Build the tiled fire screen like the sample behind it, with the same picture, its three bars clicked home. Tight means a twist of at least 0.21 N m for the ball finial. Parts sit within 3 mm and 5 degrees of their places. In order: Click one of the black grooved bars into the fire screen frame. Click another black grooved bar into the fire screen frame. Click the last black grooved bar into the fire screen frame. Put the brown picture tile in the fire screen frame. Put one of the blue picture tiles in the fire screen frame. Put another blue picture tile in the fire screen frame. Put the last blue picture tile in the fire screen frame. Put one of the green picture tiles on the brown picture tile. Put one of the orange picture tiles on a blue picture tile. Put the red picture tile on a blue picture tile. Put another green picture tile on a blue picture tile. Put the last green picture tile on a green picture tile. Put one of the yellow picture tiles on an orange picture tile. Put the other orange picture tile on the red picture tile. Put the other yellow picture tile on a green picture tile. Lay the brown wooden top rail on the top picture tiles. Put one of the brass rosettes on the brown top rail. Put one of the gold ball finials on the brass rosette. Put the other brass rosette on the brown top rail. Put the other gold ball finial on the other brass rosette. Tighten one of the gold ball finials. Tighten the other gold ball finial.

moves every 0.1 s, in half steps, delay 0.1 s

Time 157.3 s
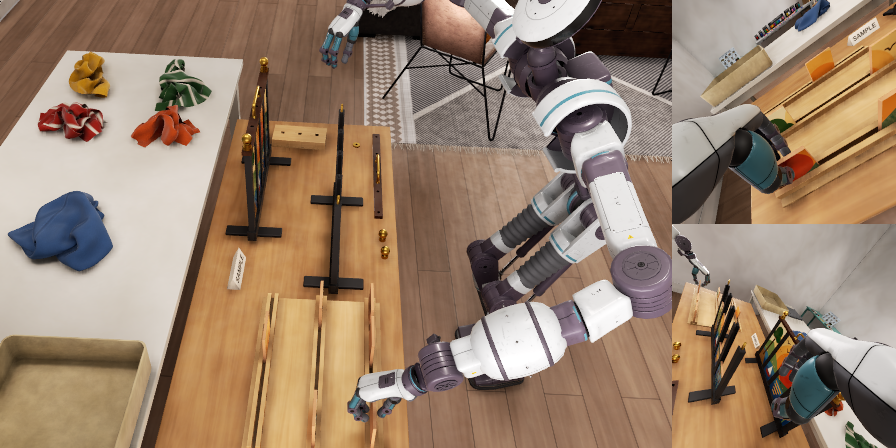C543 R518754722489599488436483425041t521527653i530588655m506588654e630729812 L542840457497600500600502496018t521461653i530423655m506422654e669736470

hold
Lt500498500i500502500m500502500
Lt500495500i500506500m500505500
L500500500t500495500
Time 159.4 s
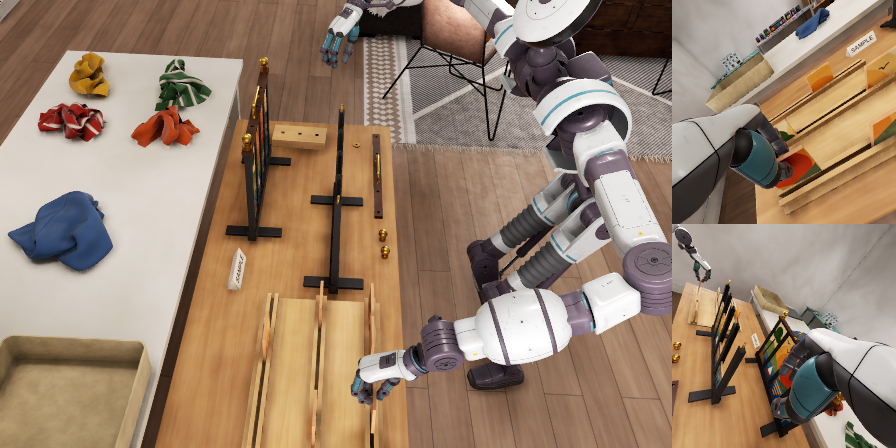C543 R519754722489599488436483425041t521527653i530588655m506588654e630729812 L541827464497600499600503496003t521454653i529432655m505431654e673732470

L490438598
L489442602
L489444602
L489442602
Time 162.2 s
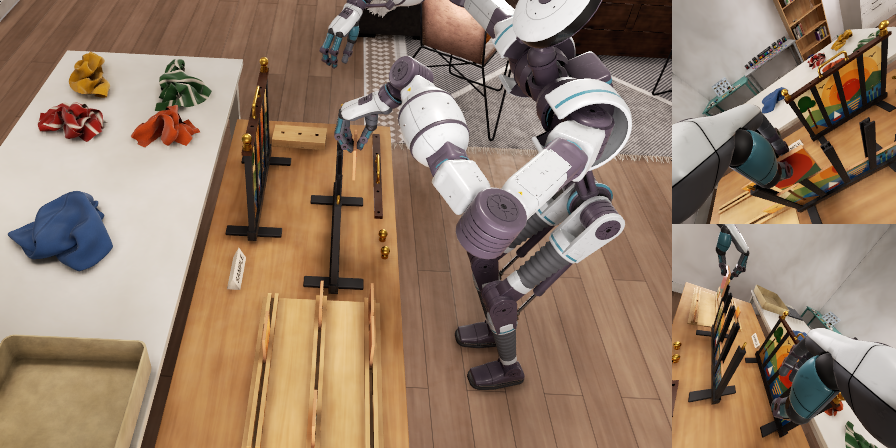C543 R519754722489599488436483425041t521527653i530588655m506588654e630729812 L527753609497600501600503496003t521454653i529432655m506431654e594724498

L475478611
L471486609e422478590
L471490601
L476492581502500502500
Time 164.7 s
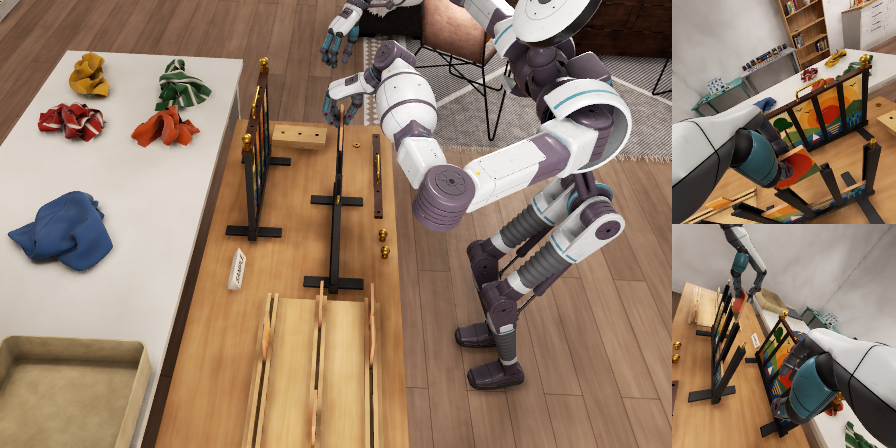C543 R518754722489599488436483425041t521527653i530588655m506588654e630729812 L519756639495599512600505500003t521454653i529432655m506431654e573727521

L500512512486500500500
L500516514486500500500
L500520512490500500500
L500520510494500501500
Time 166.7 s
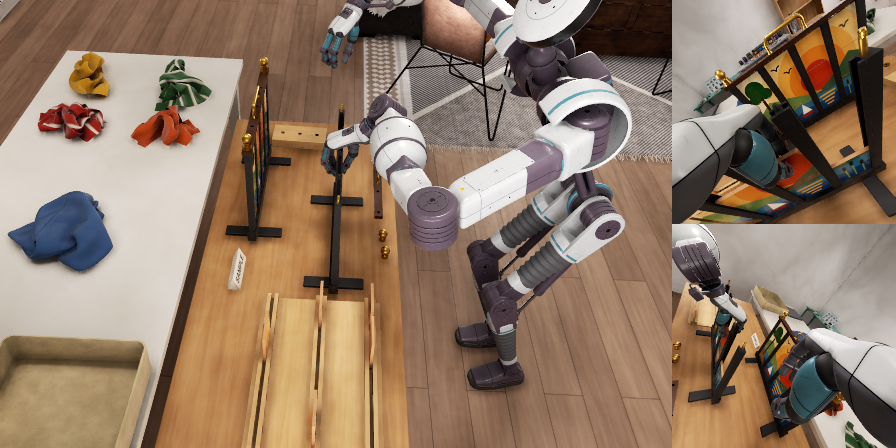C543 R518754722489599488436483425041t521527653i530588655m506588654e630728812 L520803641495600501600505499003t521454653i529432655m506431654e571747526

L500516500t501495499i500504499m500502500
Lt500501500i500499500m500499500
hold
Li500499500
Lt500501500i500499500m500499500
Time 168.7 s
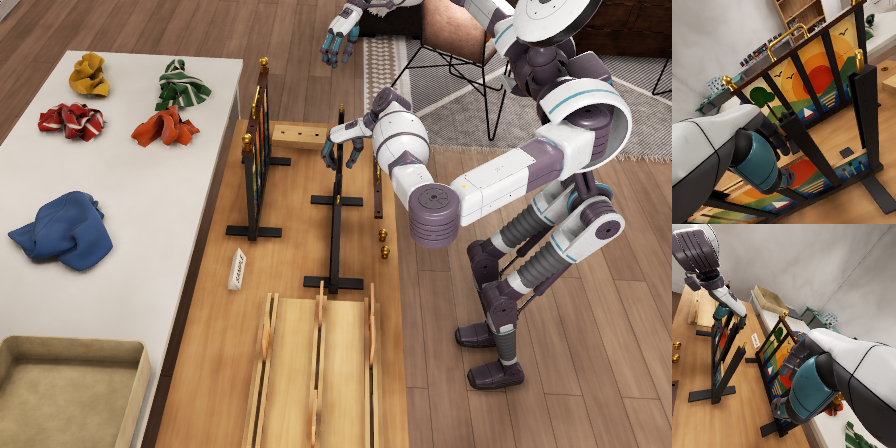C543 R518754722489599488436483425041t521527653i530588655m506588654e630728812 L523796641495600501600505499024t521464654i530420655m506420655e571744526

L589488487e511498482
L579500475e519502473
L562510460e531508461
L542518434e551504436
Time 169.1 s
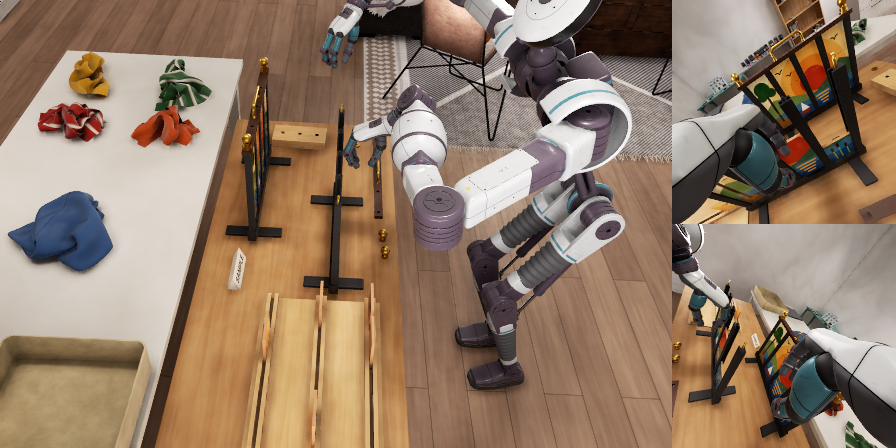C543 R519754722489599488436483425041t521527653i530588655m506588654e630729812 L540793639494600501600506499024t521464654i530420655m506420655e573744522

L531530412e573506415
L522534394e594504402
L517534389500502498500e608500401
L511536384e620498403
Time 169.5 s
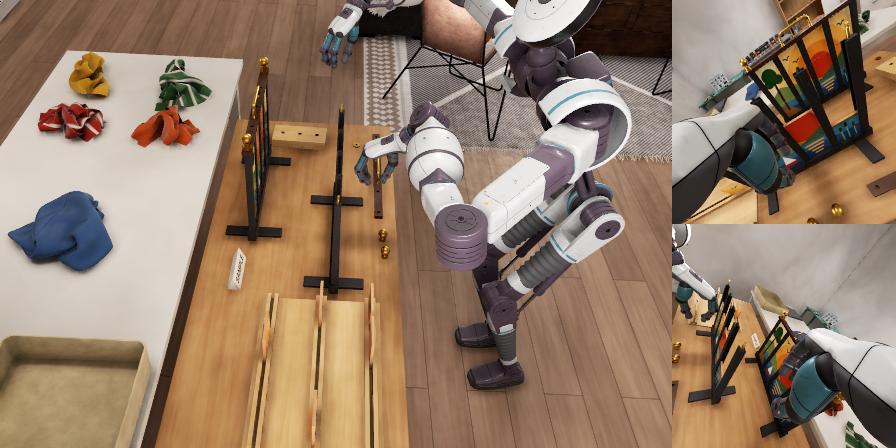C543 R518754722488599488436483425041t521527653i530588655m506588654e630729812 L546798623495600501600505499024t521464654i530420655m506420655e587745506

L509538386e625498410
L505536385498500498500e623494421
L503536385e626490428
L499536384e624484438
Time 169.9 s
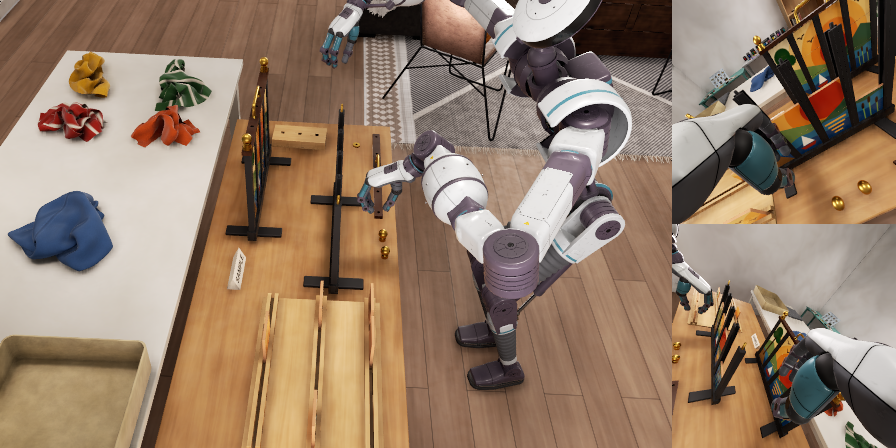C543 R519754722488599488436483425041t521527653i530588655m506588654e630729812 L548805600496600501600504498024t521464654i530420655m506420655e611744487

L499534384e622482448
L497534384500500500500e617482457
L497532384e614484464
L495532384e604482473
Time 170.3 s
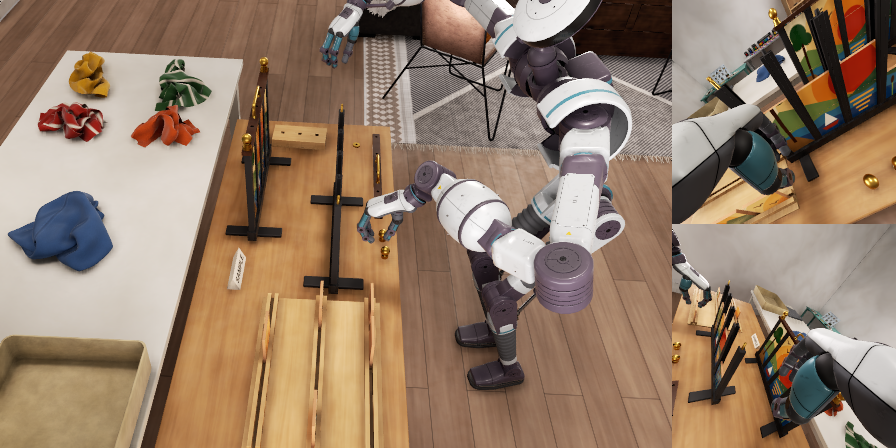C543 R519754722488599488436483425041t521527653i530588655m506588654e630728812 L548812576497600500600503498024t521464654i530420655m506420655e635741476

L493532383500500500500e593476479
L493532383
L493532385500502500500
L493532383
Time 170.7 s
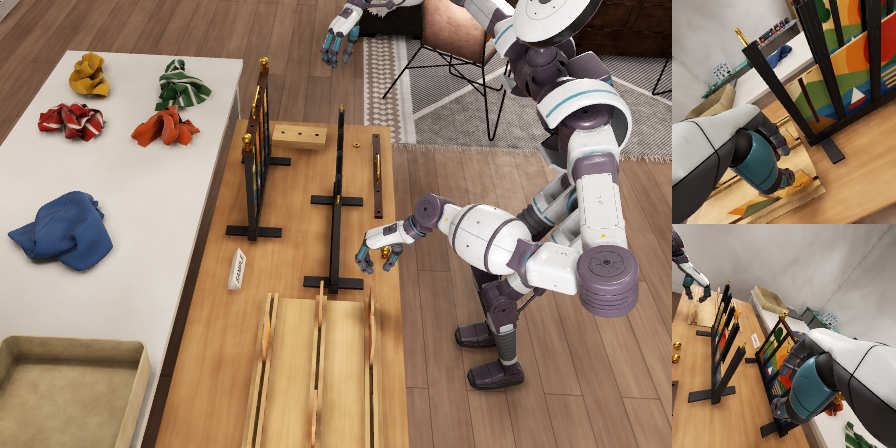C543 R519754722488599488436483425041t521527653i530588655m506588654e630729812 L547819553497600500600503498024t521464654i530420655m506420655e654737472

L493530383
L493530385
L492528393
L492522414
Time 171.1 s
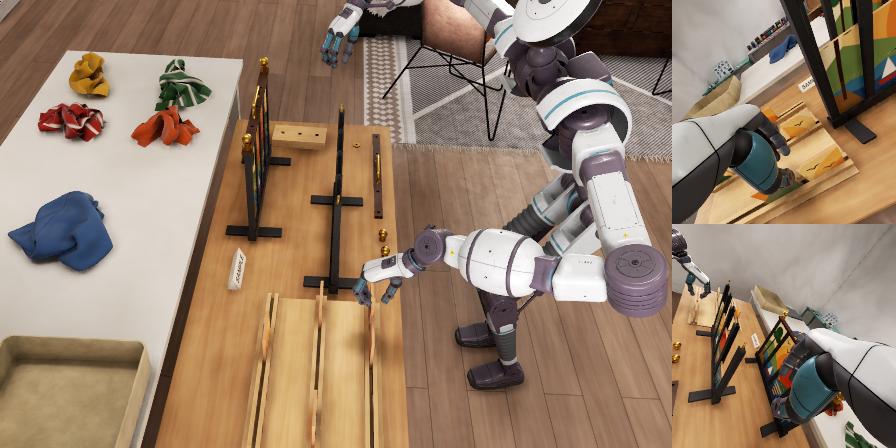C543 R519754722488599488436483425041t521527653i530588655m506588654e630729812 L545825530497600500600503497024t521464654i530420655m506420655e666734470

L494516438
L497508469498500500500
hold
hold
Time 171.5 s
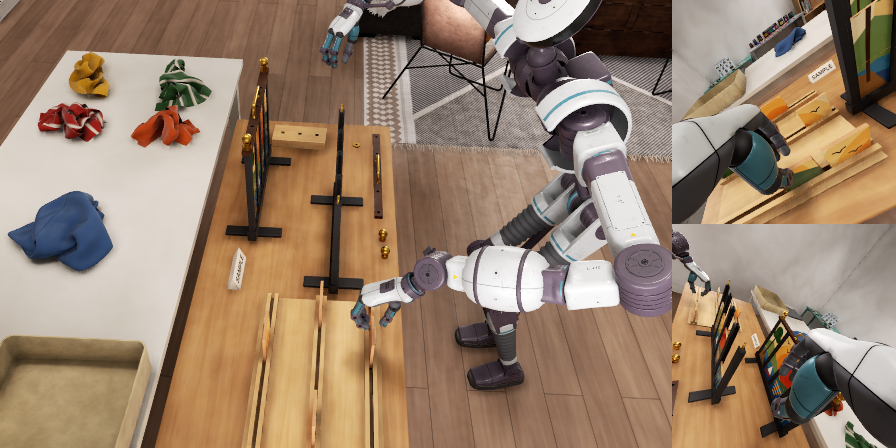C543 R519754722488599488436483425041t521527653i530588655m506588654e630729812 L544829516497600500600503497024t521464654i530420655m506420655e670734470

hold
L500500500
hold
hold
L498514500t501496500i500501500m500501500
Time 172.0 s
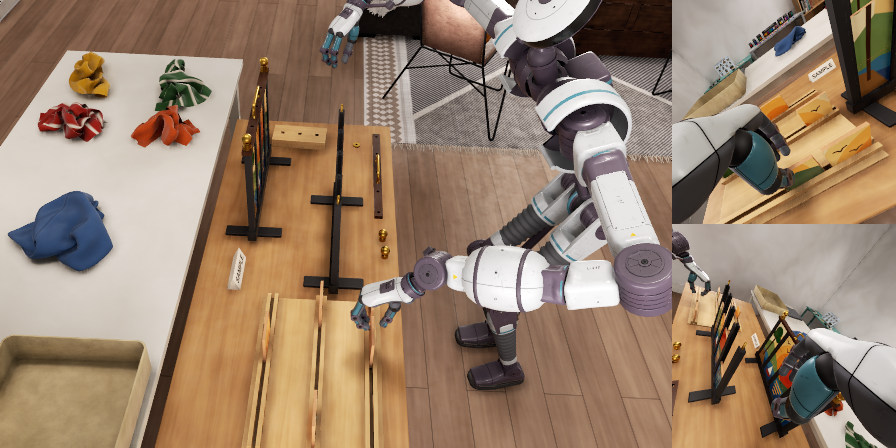C543 R519754722488599488436483425041t521527653i530588655m506588654e630729812 L544829516497600500600503497024t521464654i530420655m506420655e670734470

L498528500t501493498i500504499m500502499
L498546500t500498500i500502500m500502500
L496550499502500500500t500501500i500501500
L496546501
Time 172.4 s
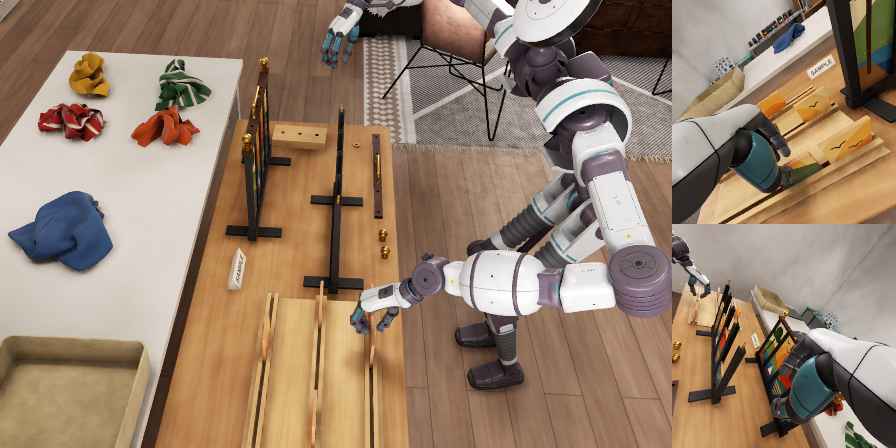C543 R519754722488599488436483425041t521527653i530588655m506588654e630729812 L544835516497600500600503497018t521460653i530422654m506421654e668735470

L498534500
L500518502
hold
hold
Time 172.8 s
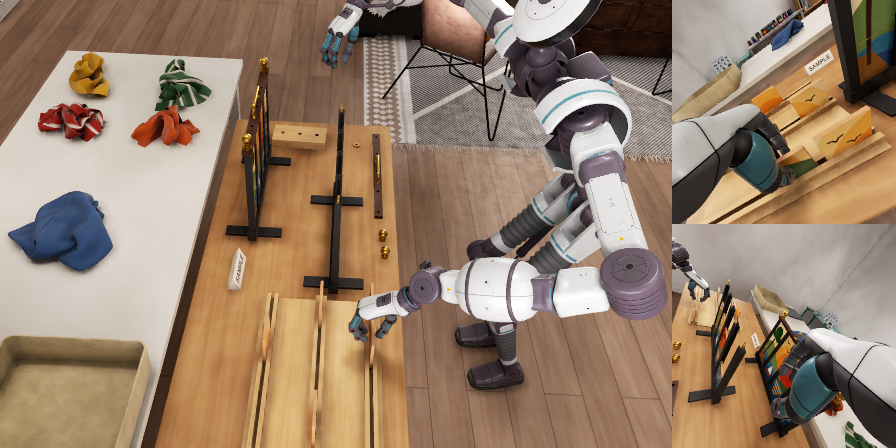C543 R518754722489599488436483425041t521527653i530588655m506588654e630729812 L543841516497600501600503497019t521462653i530422655m506422655e665737471

Lt500498500i500502500m500502500
Lt500495500i500505500m500505500
Li500505500m500505500
Lt500495500i500505500m500505500
Lt500496500i500505500m500505500
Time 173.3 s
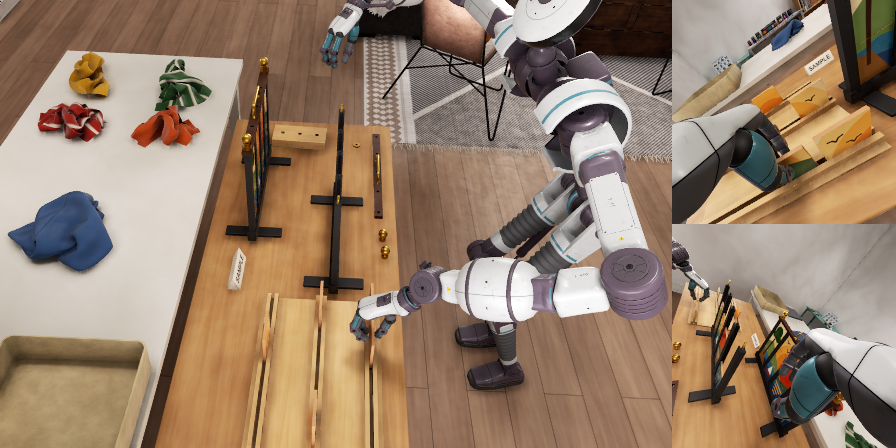C543 R519754722488599488436483425041t521527653i530588655m506588654e630729812 L543841516497600501600503497012t521458653i530426655m506426655e665737471

Lt500496500i500505500m500505500
Lt500501500i500506500m500506500
Lt500496499i500503499m500501499
Lt501487496i500506497m500502498
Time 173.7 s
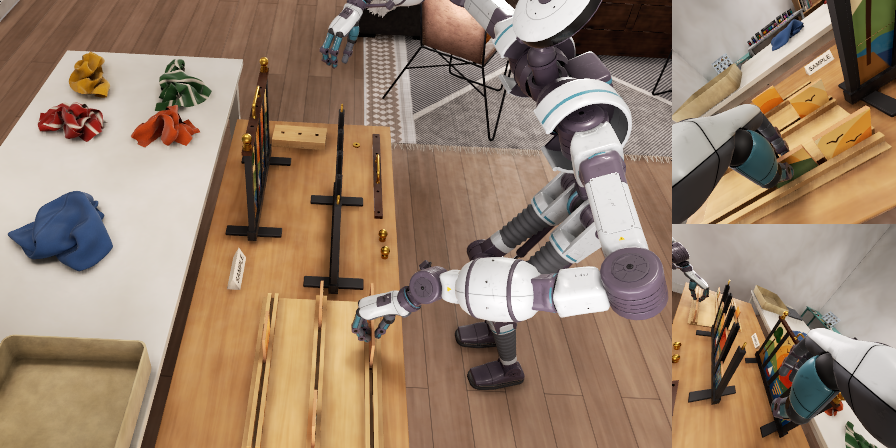C543 R519754722488599488436483425041t521527653i530588655m506588654e630729812 L543841516497600501600503497005t521456654i530431655m506431655e665737471

Lt502479493i500509496m500503497
Lt502480493i499511495m501505497
L500500500i499512495m501507497
hold
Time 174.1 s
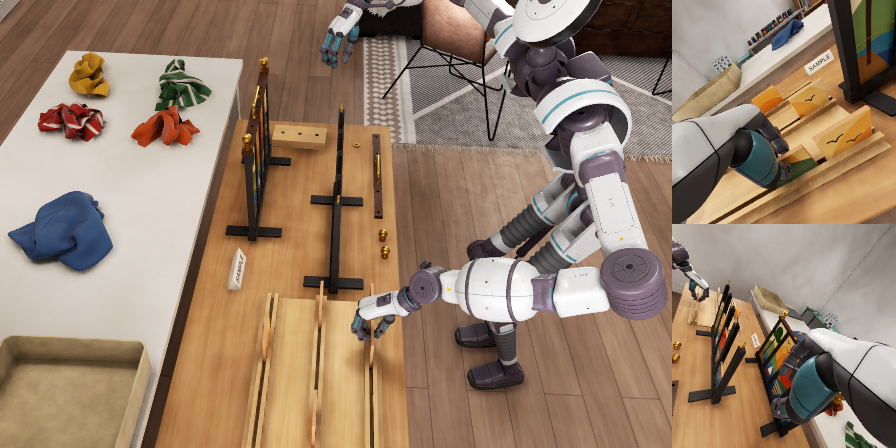C543 R518754722489599488436483425041t521527653i530588655m506588654e630729812 L543841516497600501600503497003t521454653i530431655m506430654e665737471

hold
L500478500
L500454500
L508422499
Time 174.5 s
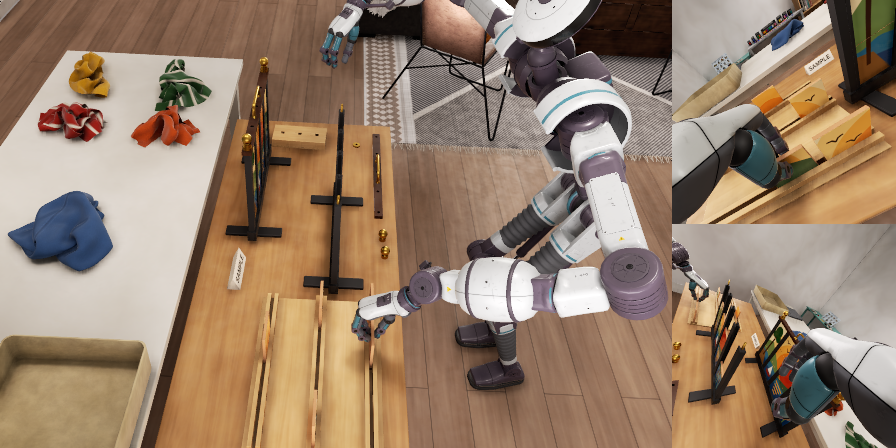C543 R518754722489599488436483425041t521527653i530588655m506588654e630729812 L543840516497600501600503496003t521454653i529431654m506431654e665737471

L516404501
L523402498
L524414502
L520426515
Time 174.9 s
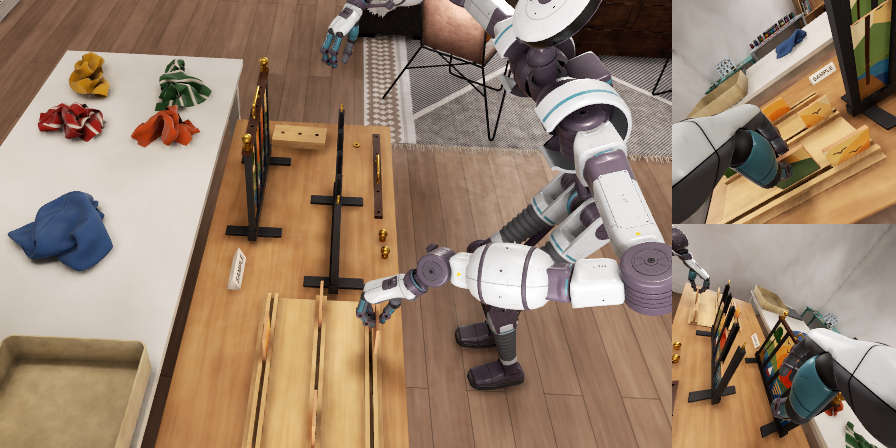C543 R519754722488599488436483425041t521527653i530588655m506588654e630729812 L546823516497600500600503497003t521454653i529431654m506431654e673732470

L512430535
L504432560
L497430579
L492432594
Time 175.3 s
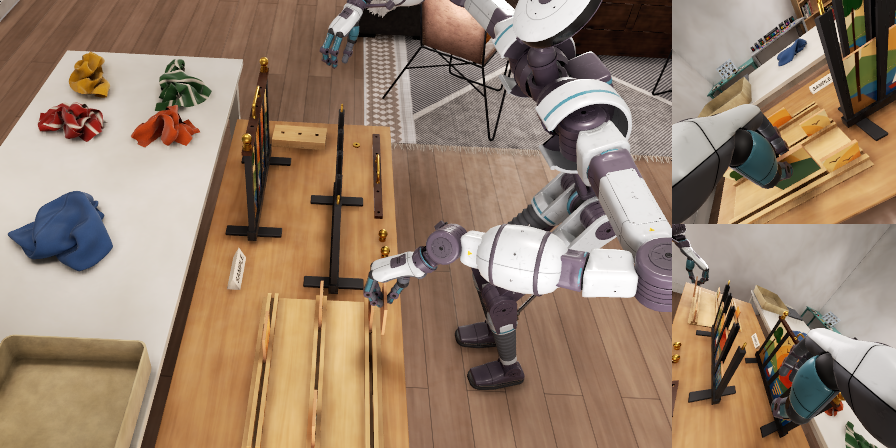C543 R519754722489599488436483425041t521527653i530588655m506588654e630729812 L549808522497600501600503497003t521454653i529431654m506431654e677730470

L488436597
L485440599e429502498
L483444599502500500500e420498503
L483444603e410494507
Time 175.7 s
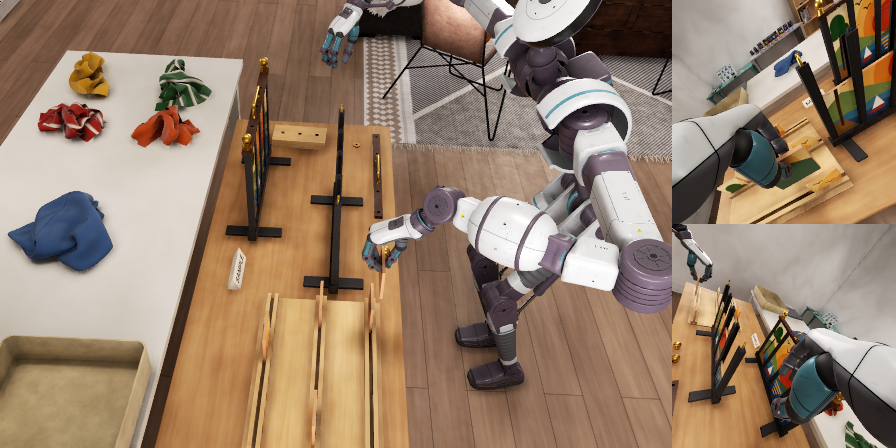C543 R519754722489599488436483425041t521527653i530588655m506588654e630729812 L547796541497600501600503497003t521454653i529431654m506431654e667731470

L482448605
L481448602
L482450605
L481450602
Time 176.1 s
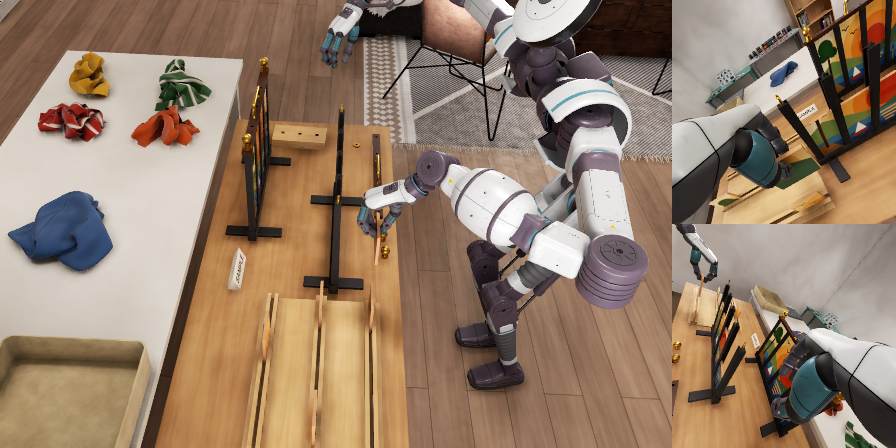C543 R519754722489599488436483425041t521527653i530588655m506588654e630729812 L543785561496600502600504497003t521454653i529431654m506431654e648730472

L481452602e383488535
L480454604e382480541
L480452604e380476551
L480450604e383476555
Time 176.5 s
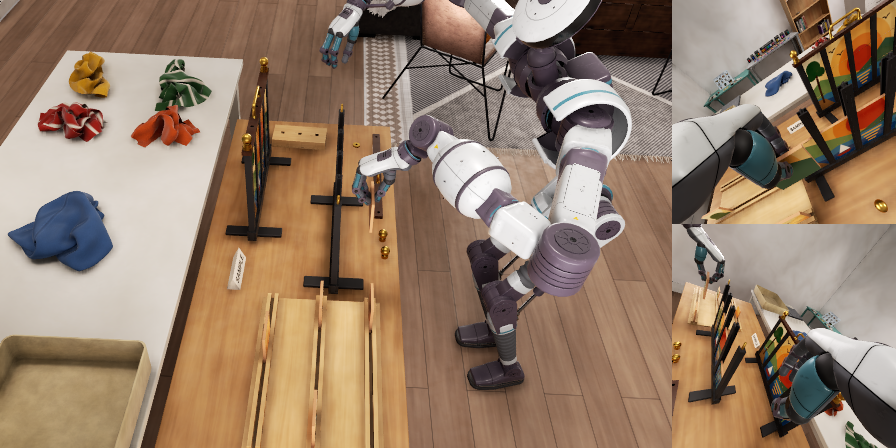C543 R519754722489599488436483425041t521527653i530588655m506588654e630729812 L540775582497600502600503497003t521454653i529431654m506431654e625728479

L480454604e383476566
L478452604e389470570
L478456604e394470575
L478456604500498502500e397470584
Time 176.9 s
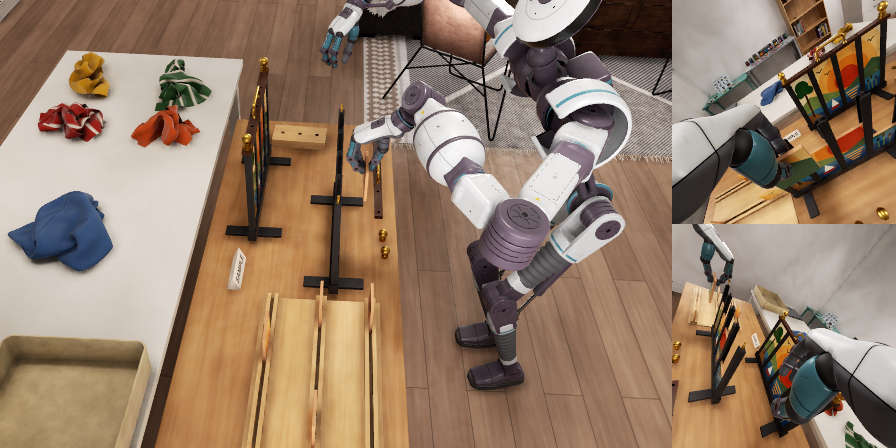C543 R518754722489599488436483425041t521527653i530588655m506588654e630728812 L536766603497600502600503497003t521454653i529431654m506431654e602723492

L478458604e404470585
L476458605e409468592
L476458605e420464592
L476466607e423472596
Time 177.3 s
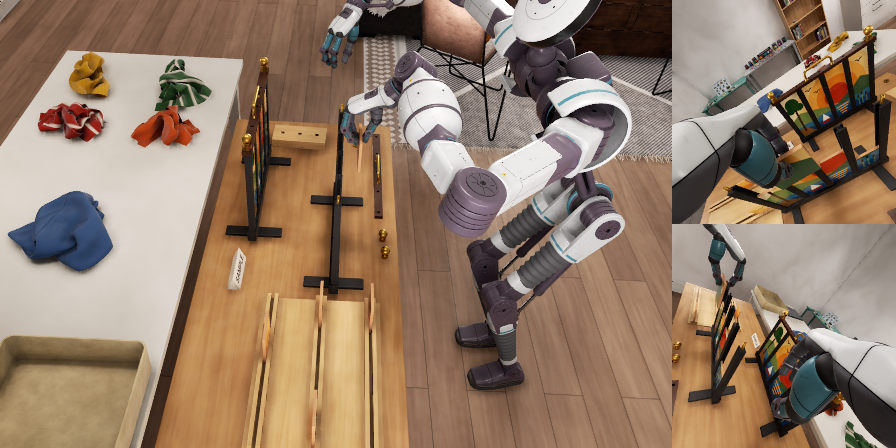C543 R518754722488599488436483425041t521527653i530588655m506588654e630729812 L531757624496600501600504498003t521454653i529431654m506431654e583717509

L474464607e431472598
L472474607e436476603
L470470606e445474600
L470482604e451480597
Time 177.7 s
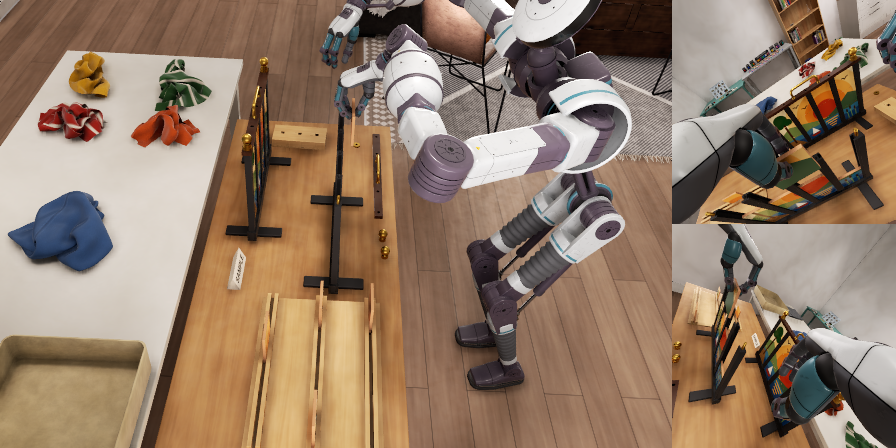C543 R518754722488599488436483425041t521527653i530588655m506588654e630728812 L526750646496600501600504498003t521454653i529431654m506431654e568711530

L469486598502500502500e457486596
Re500502500 L473494577e471490574
L481500552
L488490524
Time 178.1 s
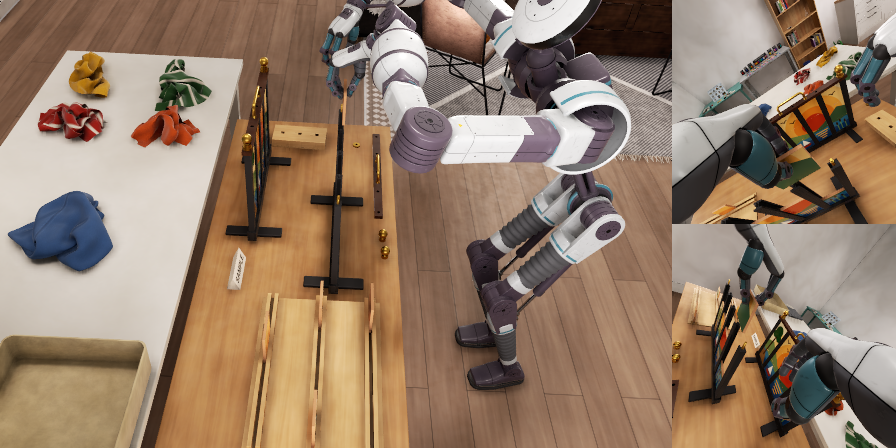C543 R519755722489599488436484425041t521527653i530588655m506588654e630730812 L521749665497600501600503498003t521454653i529431654m506431654e560708549

L497504506
hold
hold
hold
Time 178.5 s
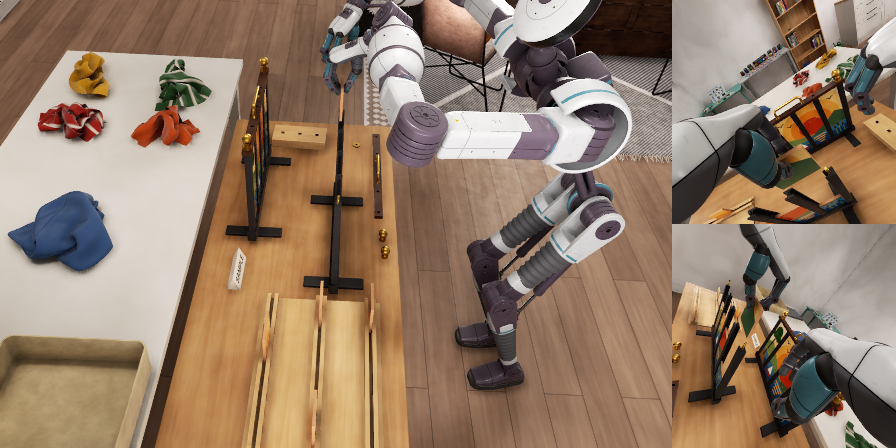C543 R519754722489599488436483425041t521527653i530588655m506588654e630729812 L519748668496600501600505498003t521454653i529431654m506431654e559707552

hold
hold
hold
L505510495502502500500
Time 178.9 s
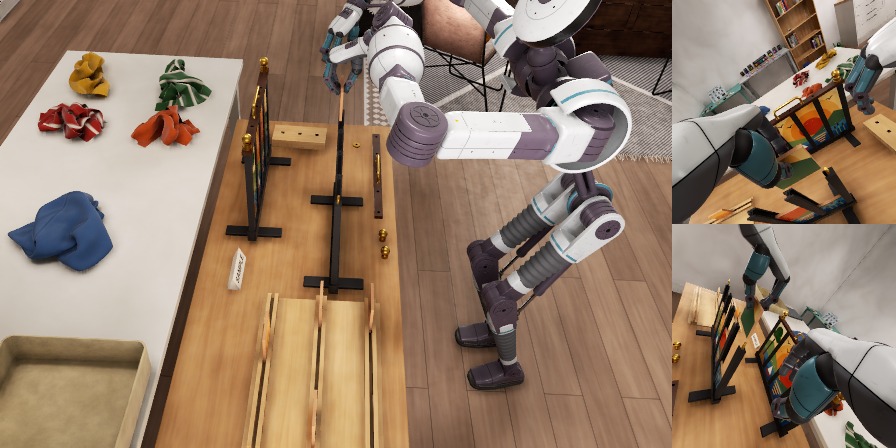C543 R519754722489599488436483425041t521527653i530588655m506588654e630729812 L519748669495600502600505498003t521454653i529431654m506431654e559707552

L507520493504504499500
L506524491506502499500
L502518490510500500500
L501516492512500500500
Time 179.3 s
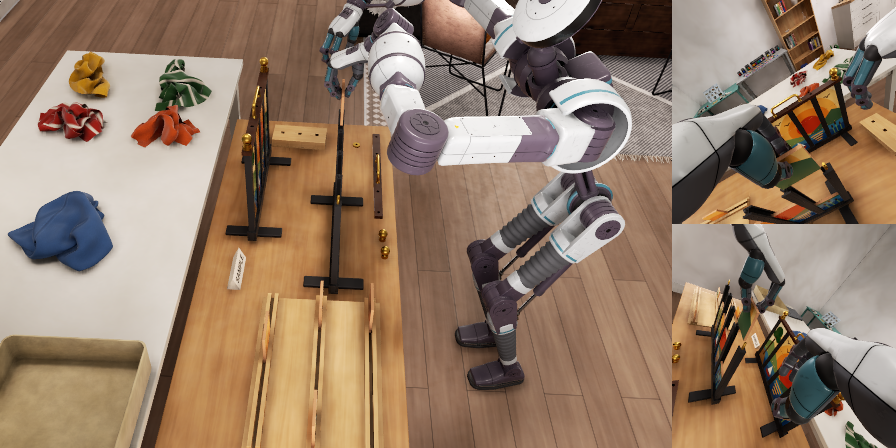C543 R518754722489599488436483425041t521527653i530588655m506588654e630729812 L520751667496600505600504497003t521454653i529431654m506431654e559711549

L501516494512500498500
L498516498508500499500
L500516500
L500514500
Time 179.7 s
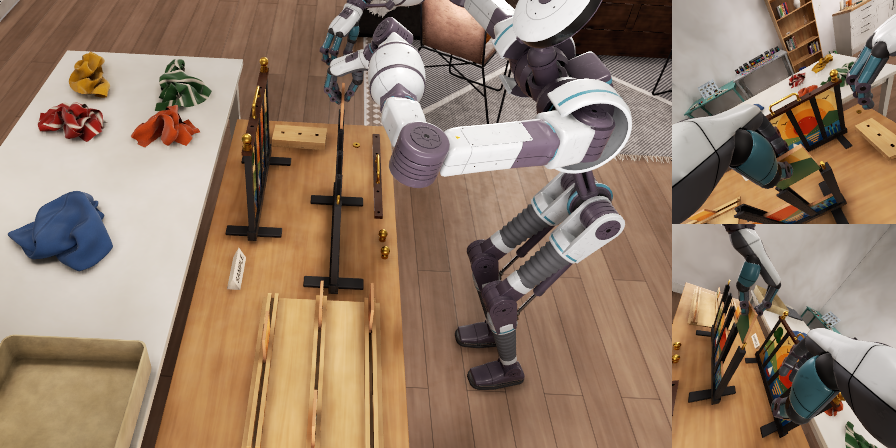C543 R519754722488599488436483425041t521527653i530588655m506588654e630729812 L520755667496599512600504497003t521454653i529431654m506431654e560716545

L501508496498500500500
L500506500492500501500
L501506506488500500500e492480523
L502510512486500500500
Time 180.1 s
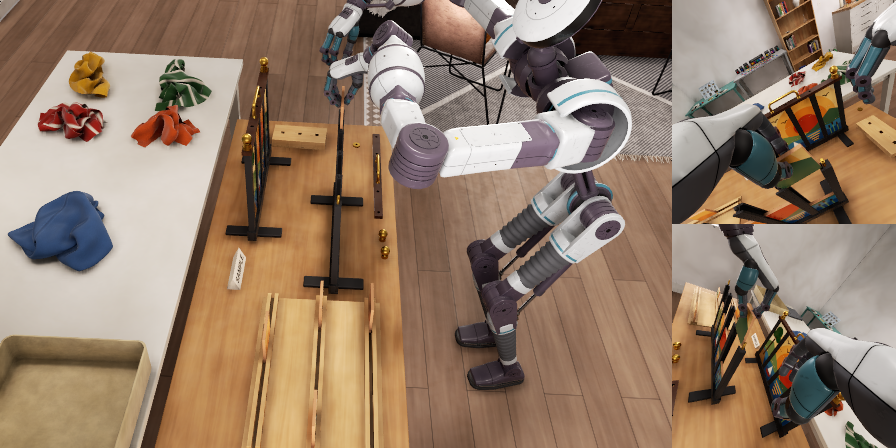C543 R519754722489599488436483425041t521527653i530588655m506588654e630729812 L520757666496600509600504497003t521454653i529431654m506431654e560717545

L502514514488500500500
L500518512490500500500
L500520510492500501500
L499514504
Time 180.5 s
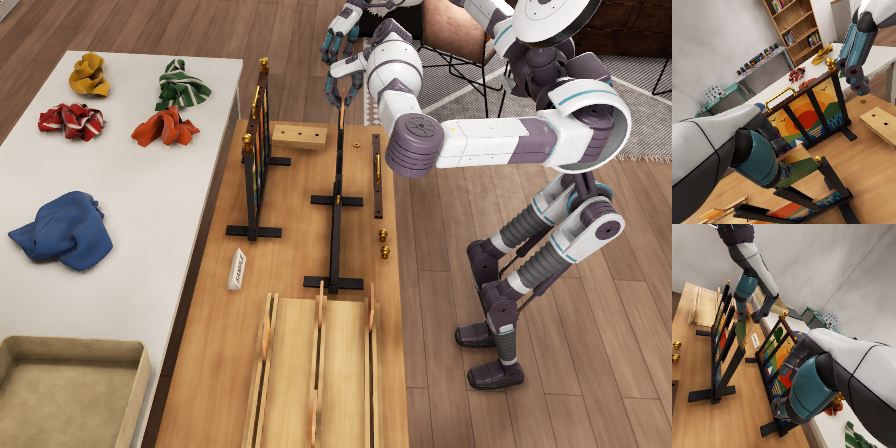C543 R518754722488599488436483425041t521527653i530588655m506588654e630729812 L520760669496600501600504497003t521454653i529431654m506431654e558714551

hold
hold
hold
L502518500
L502540500e499520496
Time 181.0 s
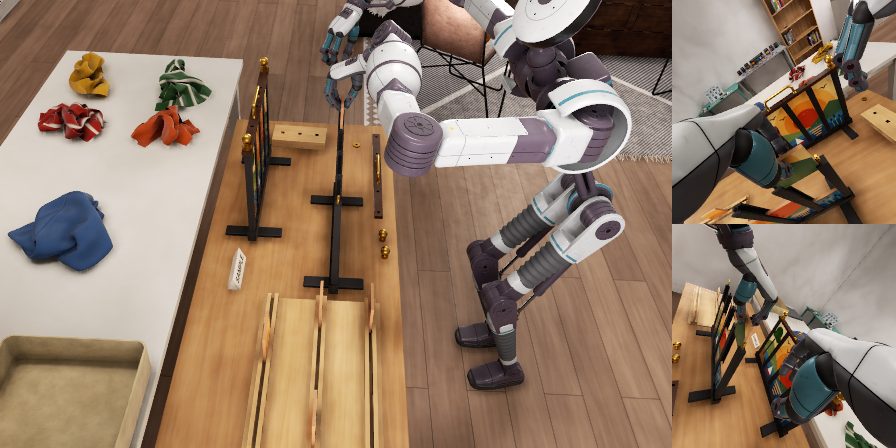C543 R519754722488599488436483425041t521527653i530588655m506588654e630729812 L520761669496600500600504497003t521454653i529431654m506431654e558714552

L500570500e498532500
L500586500e498542500
L500600500e498556500
L502604500e498562500
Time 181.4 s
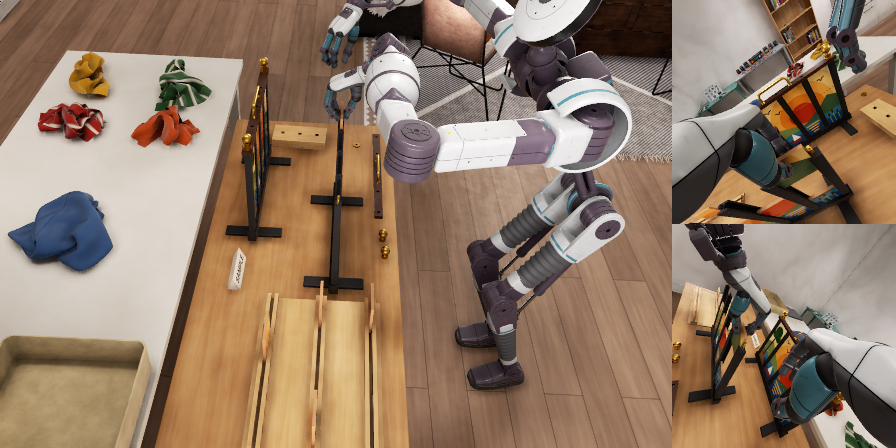C543 R518754722488599488436483425041t521527653i530588655m506588654e630728812 L520773669496600500600504497003t521454653i529431654m506431654e557720552

L502604500e498560500
L502602500e500558500
L502590500e502552500
L502572500e502538502
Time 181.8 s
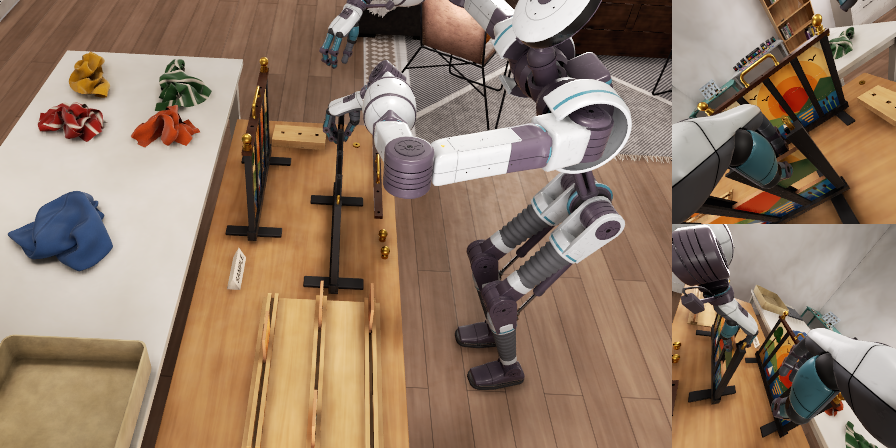C543 R518754722489599488436483425041t521527653i530588655m506588654e630729812 L520794669496600499600504496003t521454653i529431654m506430654e557732552

L502552500
L502536500t502486496i500509497m500505498
L502514500t501495499i500503499m500502499
Lt500501500i500499500m500499500
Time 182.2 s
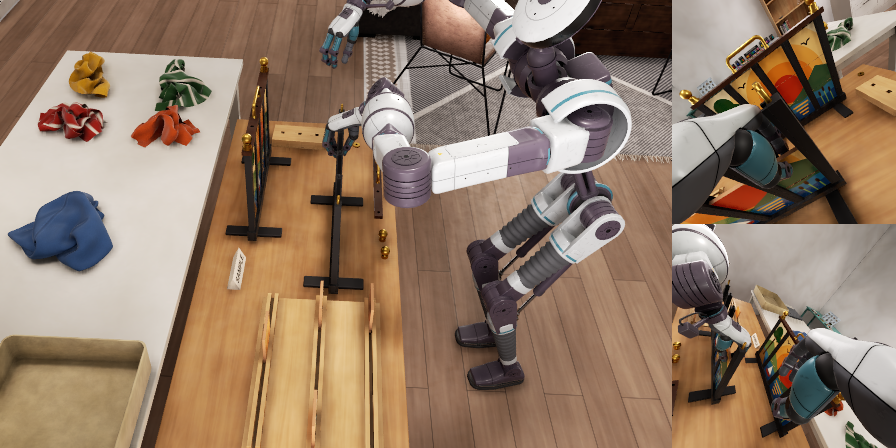C543 R518754722488599488436483425041t521527653i530588655m506588654e630729812 L521806669496600499600504496003t522454653i530431654m506430655e557739553

hold
L500502500t500501500
Lt500501500i500500499m500500499
Lt500503500i500498500m500497500
